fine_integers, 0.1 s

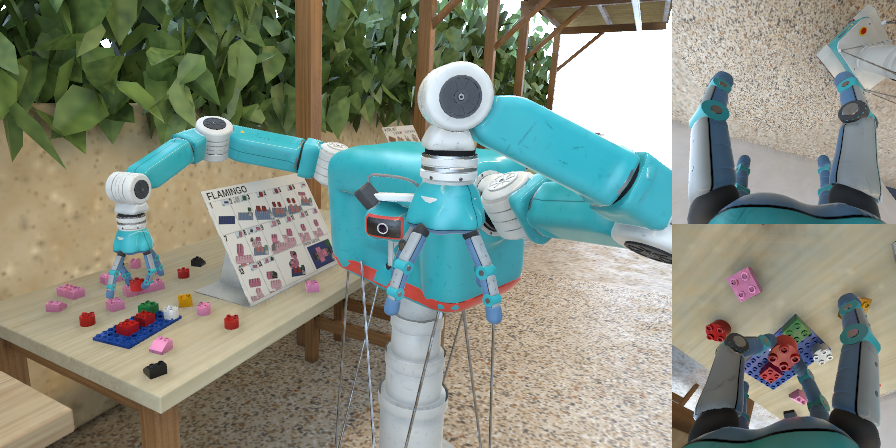R 560 -320 81, 0 0 -100, -53 85 0, 27, tips 0 -20 123, 76 0 122, 0 20 123, -76 0 122. L 403 432 274, 0 0 -100, 0 -100 0, 126, tips 0 73 123, 73 0 123, 0 -73 123, -73 0 123. Base. Camera 813 800 482, -56 -79 -24, -82 58 1
55980,-32031,8106,8688,-30150,45,2663,0,-2017,12263,7556,0,12198,0,1986,12273,-7566,0,12166,40343,43198,27384,-31407,22,47,12610,0,7272,12312,7278,0,12309,0,-7279,12309,-7278,0,12309,0,0,0

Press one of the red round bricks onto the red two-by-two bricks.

58352,-27582,7949,8737,-30177,94,1166,0,-978,11782,7509,0,12226,0,576,11619,-7521,0,12186,40327,43208,27386,-31412,21,56,12610,0,7273,12311,7281,0,12308,0,-7280,12308,-7279,0,12308,-3,0,0
